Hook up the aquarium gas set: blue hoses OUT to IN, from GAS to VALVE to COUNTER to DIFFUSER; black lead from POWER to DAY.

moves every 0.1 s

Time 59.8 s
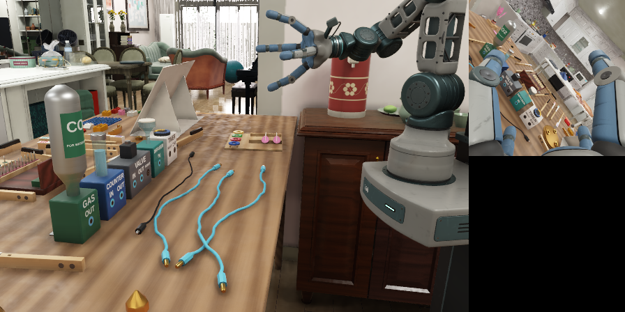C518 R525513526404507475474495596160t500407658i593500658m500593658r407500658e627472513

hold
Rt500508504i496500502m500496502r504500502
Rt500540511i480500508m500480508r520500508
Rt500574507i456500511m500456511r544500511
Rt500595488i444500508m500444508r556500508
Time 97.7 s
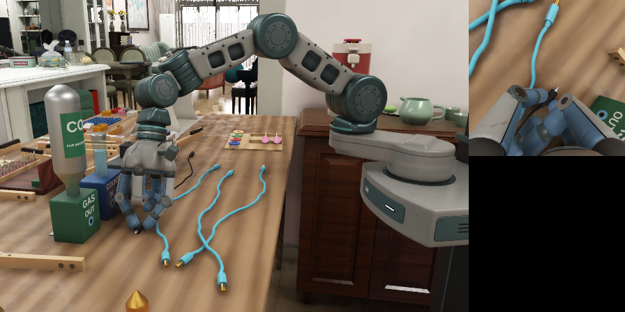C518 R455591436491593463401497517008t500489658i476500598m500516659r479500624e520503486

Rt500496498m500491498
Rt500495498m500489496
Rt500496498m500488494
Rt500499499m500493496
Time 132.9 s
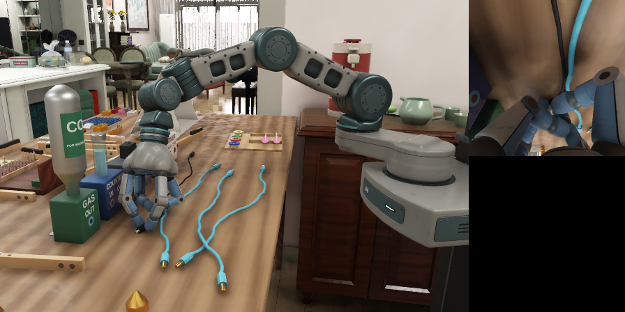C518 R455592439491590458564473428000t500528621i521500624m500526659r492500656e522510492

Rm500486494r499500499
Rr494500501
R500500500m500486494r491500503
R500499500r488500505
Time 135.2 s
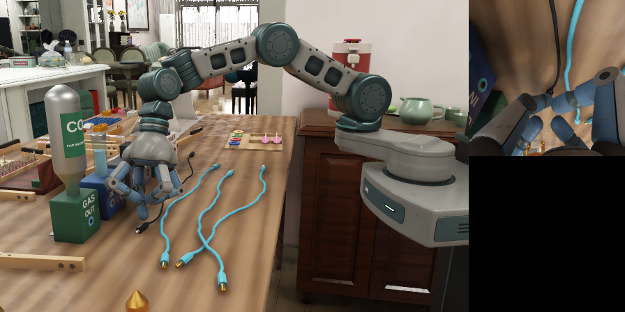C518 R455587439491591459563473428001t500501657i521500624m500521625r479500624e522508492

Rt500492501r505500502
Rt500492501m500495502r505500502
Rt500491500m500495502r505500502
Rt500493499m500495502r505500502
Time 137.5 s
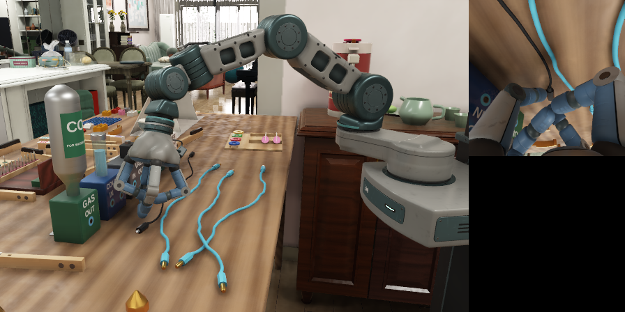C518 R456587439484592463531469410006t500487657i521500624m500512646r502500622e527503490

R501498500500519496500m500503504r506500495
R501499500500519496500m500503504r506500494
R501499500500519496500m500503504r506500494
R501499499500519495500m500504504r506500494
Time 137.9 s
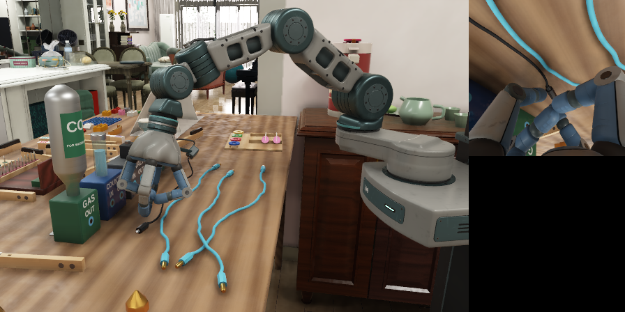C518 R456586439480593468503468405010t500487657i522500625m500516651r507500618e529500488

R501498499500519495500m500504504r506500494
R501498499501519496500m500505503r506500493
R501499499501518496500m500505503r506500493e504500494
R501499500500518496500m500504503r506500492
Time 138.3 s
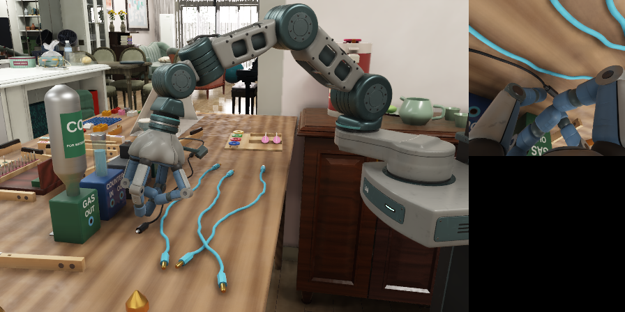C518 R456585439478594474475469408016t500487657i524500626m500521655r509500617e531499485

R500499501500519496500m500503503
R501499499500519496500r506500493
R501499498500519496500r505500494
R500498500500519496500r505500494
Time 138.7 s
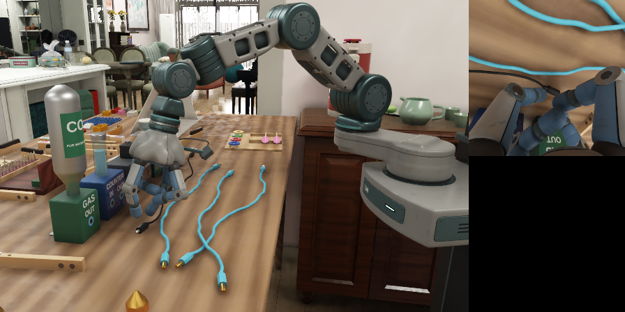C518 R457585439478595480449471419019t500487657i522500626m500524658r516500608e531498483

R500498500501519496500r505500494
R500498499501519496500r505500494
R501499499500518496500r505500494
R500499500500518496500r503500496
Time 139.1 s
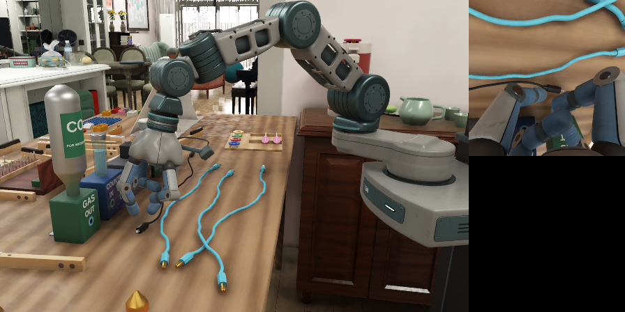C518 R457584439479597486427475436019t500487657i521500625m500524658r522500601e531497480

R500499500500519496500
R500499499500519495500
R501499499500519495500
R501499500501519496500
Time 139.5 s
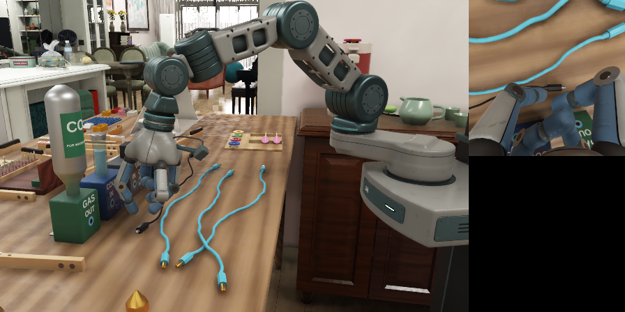C518 R457584439482598492411481460019t500487657i521500625m500524658r523500599e529498477

R501498499501519496500
R500498500500519496500e496504495
R500499500500518496500
R500499500500518496500
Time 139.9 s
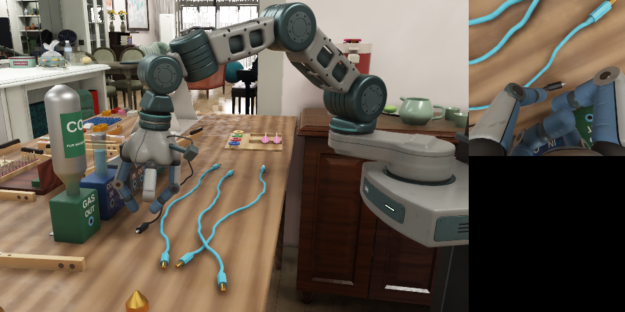C518 R457583439487599496402486485019t500487657i521500625m500524658r523500599e527499474

R500499499500519496500
R500499500500519496500
R500498500500519496500
R500498500500518496500
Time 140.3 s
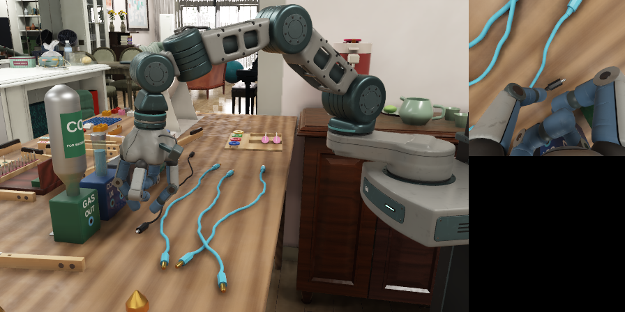C518 R457583439492600499401492513019t500487657i521500625m500524658r523500599e525500471

R500499499500516496500
R500500500500513497500
R501500500500509498500
R501500500500506499500
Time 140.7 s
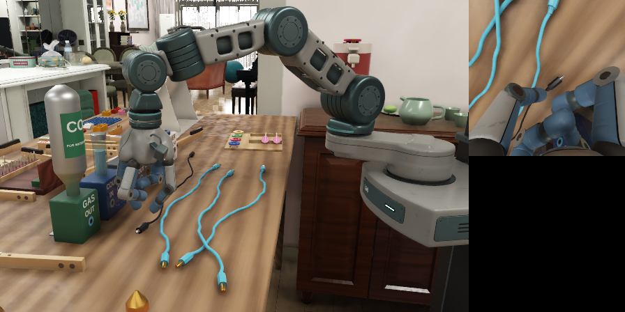C518 R458583439496600500405497532019t500487657i521500625m500524658r523500599e523501470

R500499500500503499500
hold
hold
hold
R500501499
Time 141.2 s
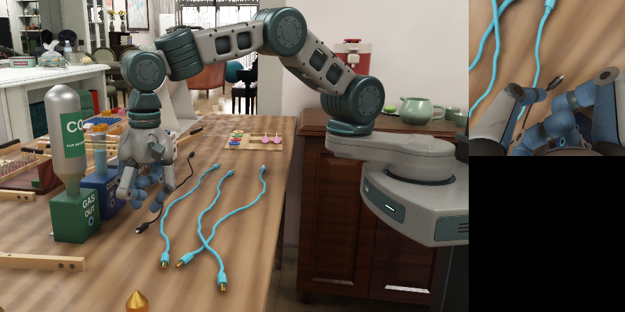C518 R458583439497600501406497535019t500487657i521500625m500524658r523500599e522501470

R500503498
R499507495
R498511493
R497514492501500500500e496511493
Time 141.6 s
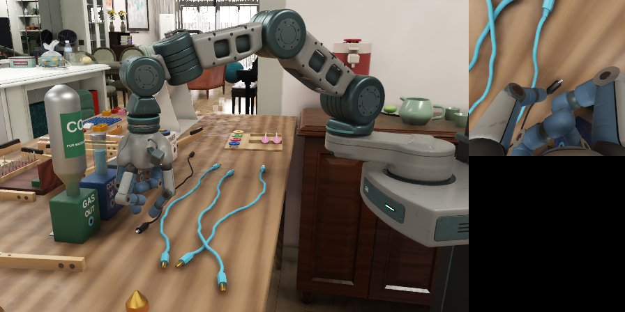C518 R457585437497600501406497535019t500487657i521500625m500524658r523500599e521502468

R498515494
R498512496
R498508498
R499505499
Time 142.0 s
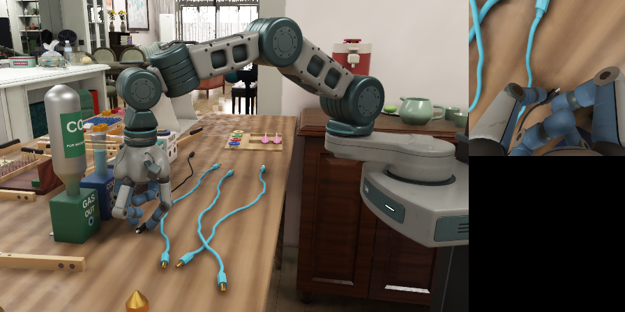C518 R456590435498600501406497535019t500487657i521500625m500524658r523500599e520506466

hold
R500501500
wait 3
Rm500499500
hold
Rm500499500
Rm500499500
Rm500499500
Rm500499500
Rm500499500
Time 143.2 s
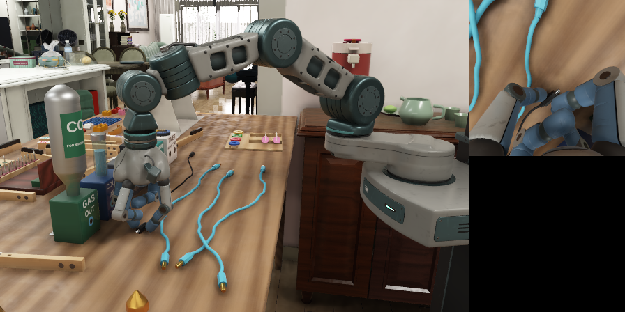C518 R456591435497600501406497535017t500487657i521500625m500522658r523500599e519506466

Rm500499500
Rm500499500
Rm500499500
Rm500499500
Rm500499500
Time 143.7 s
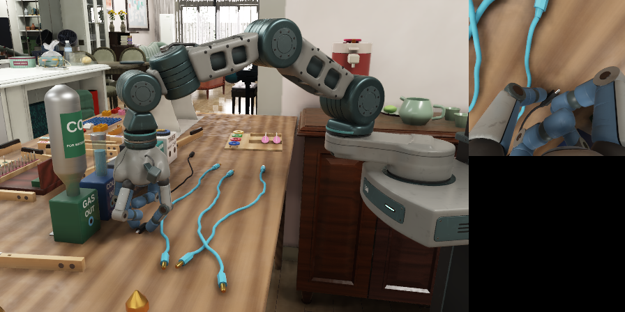C518 R456591435497600501406497535016t500487657i521500625m500521658r523500599e519506466

Rm500499500
Rm500499500
Rm500499500
Rm500499500
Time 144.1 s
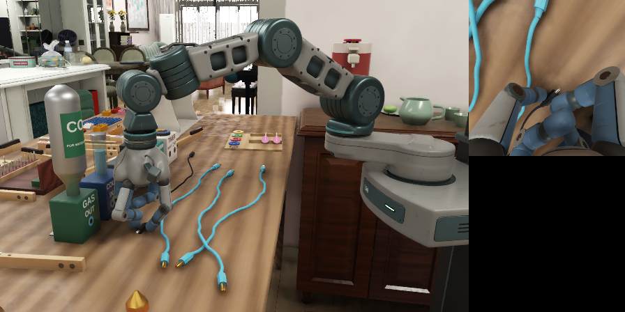C518 R456591435497600501406497535015t500487657i521500625m500520658r523500599e519506466

Rm500499500
Rm500499500
Rm500499500
Rm500499500
Rm500499500
Rm500499500
Rm500499500
Rm500499500
Rm500499500
Rm500499500
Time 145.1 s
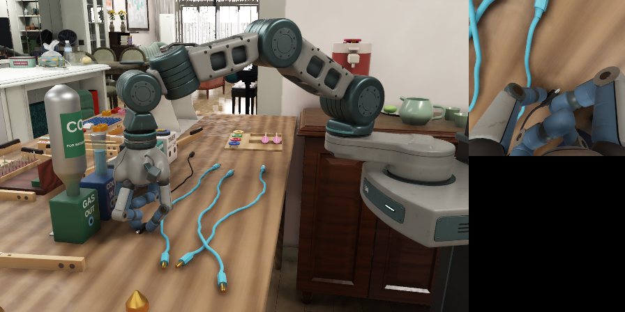C518 R456591435497600501406497535012t500487657i521500625m500518658r523500599e519506466

Rm500499500
Rm500499500
hold
Rm500499500
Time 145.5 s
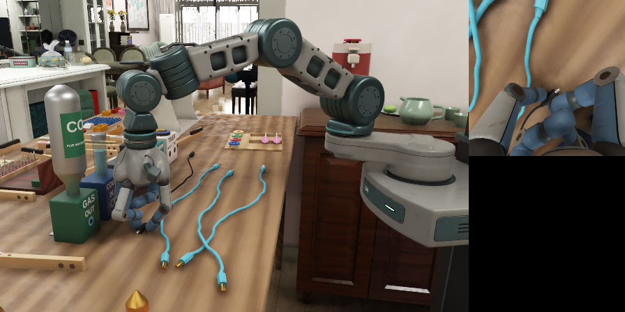C518 R456591435497600501406497535012t500486657i521500625m500517658r523500599e519506466

hold
Rm500499500
hold
Rm500499500
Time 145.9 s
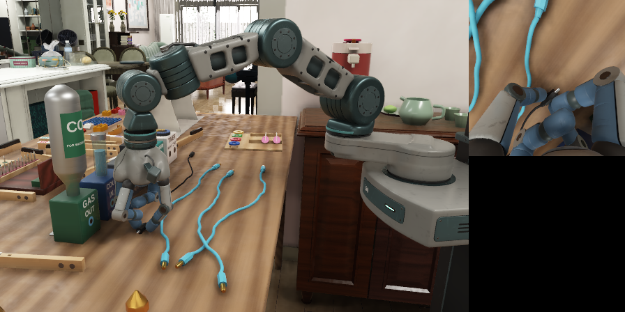C518 R456591435497600501406497535012t500486657i521500625m500517658r523500599e519506466

hold
hold
Rm500499500
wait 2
R500501500499500498500
hold
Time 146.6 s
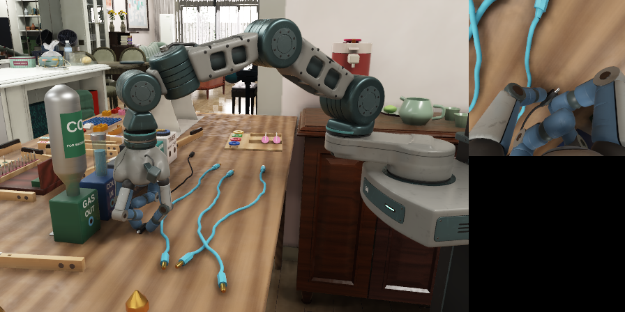C518 R456591435498600501406498535011t500486657i521500625m500517658r523500599e519506466

R500501501499500498500m500499500
hold
hold
hold
R500500500
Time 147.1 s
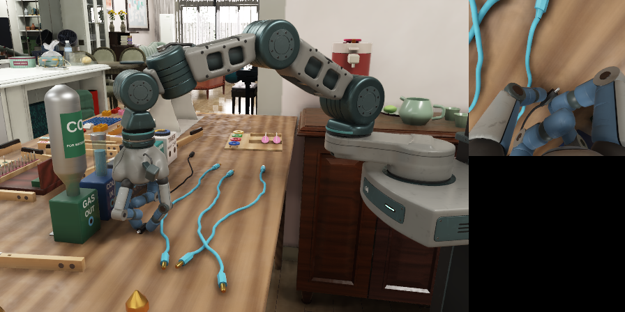C518 R456591435500600500406500535011t500486657i521500625m500516658r523500599e518507467

R500499500
R500496500t500500501
R500494500
R500493500t500501500
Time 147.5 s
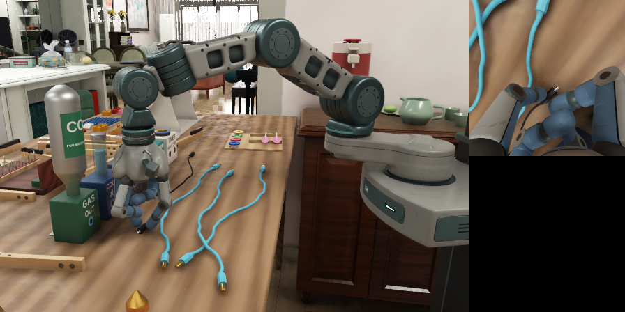C518 R456589435500600500406500535011t500486658i521500625m500516658r523500599e518506467

R500495500t500500499
hold
hold
hold
R503498499
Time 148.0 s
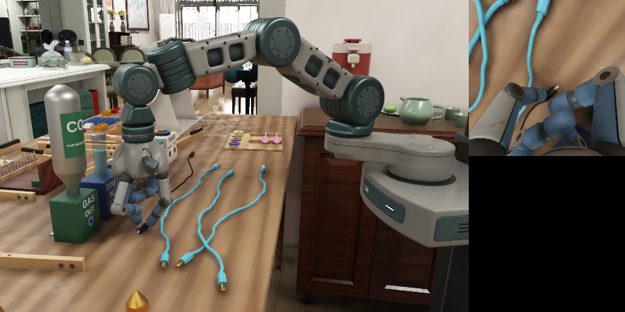C518 R456588435500600500406500535011t500486657i521500625m500516658r523500599e519506467

R506495497
R512490493500501500500
R515488491
R514489492
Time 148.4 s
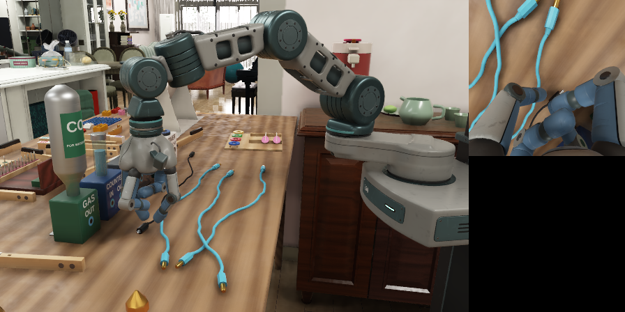C518 R461584432500600500407500536011t500486657i521500625m500516658r523500599e522502467

R509493495
R504497498
hold
R500500500
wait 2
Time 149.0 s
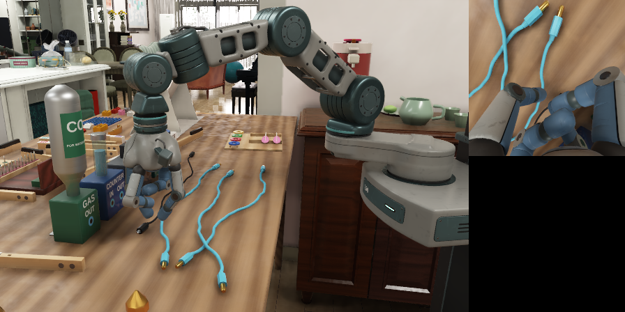C518 R463583431500600500407500536011t500486657i521500625m500516658r523500599e523501467

Rt500496502i503500505m500504502r498500508
Rt500477507i524500524m500523506r480500539
Rt500453508i564500530m500550506r415500563
Rt500438501i585500514m500554502r373500540
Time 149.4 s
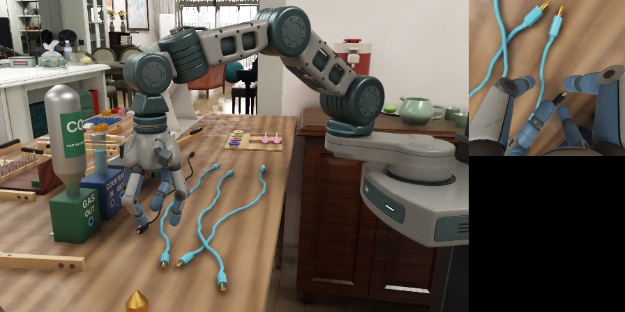C518 R463583431500600500407500536079t500451666i560500654m500548666r481500655e523501467

Rt500454496i572500496m500553494r376500500
Rt500468492i544500485m500535492
Rt500484494m500521493
Ri511500491m500509497r487500490
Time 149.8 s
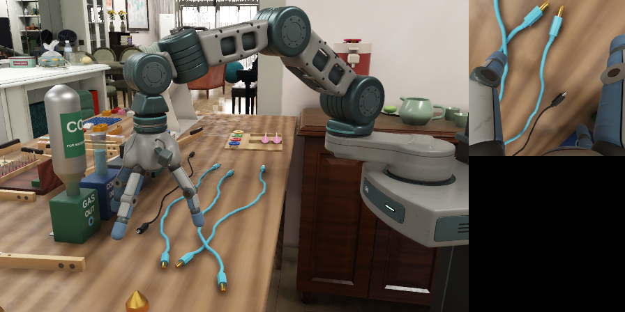C518 R463583431500600500407500536160t500408658i619500643m500591658r380500641e523501467

hold
Rt500511500m500489500
Rt500512500
Rt500511500m500490499
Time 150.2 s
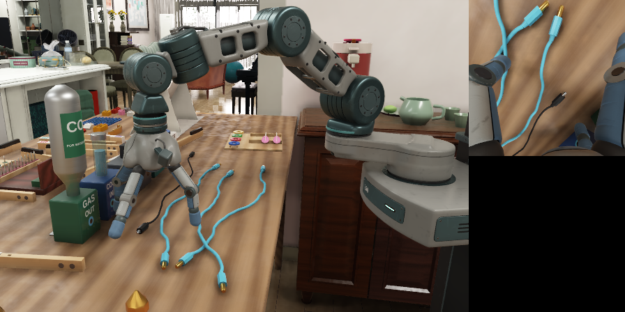C518 R463583431500600500407500536145t500418658i624500638m500583658r376500638e523501467

Rt500511500m500491499
Rt500512500m500490500
Rt500511500m500489500
Rt500511500m500489500
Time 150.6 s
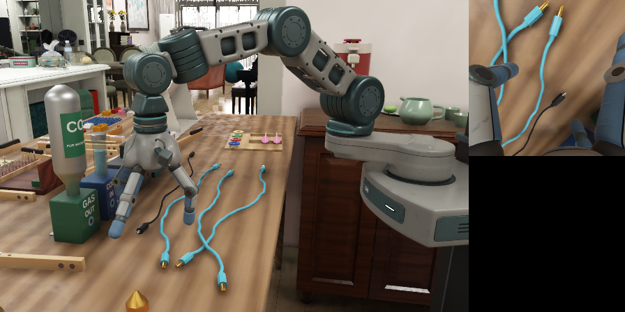C518 R463583431500600500407500536120t500432658i624500638m500571658r376500638e523501467

Rt500511500m500489500
Rt500511500m500489500
Rt500511500m500489500
Rt500512500m500489500
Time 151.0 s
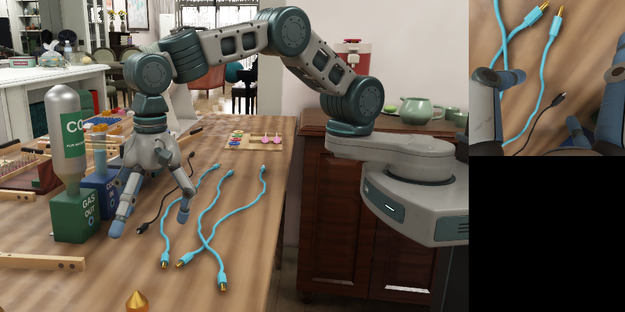C518 R463583431500600500407500536093t500446658i624500638m500558658r376500638e523501467

Rt500512495m500488500
Rt500513484m500488497
Rt500512475m500488487
Rt500512477m500488480
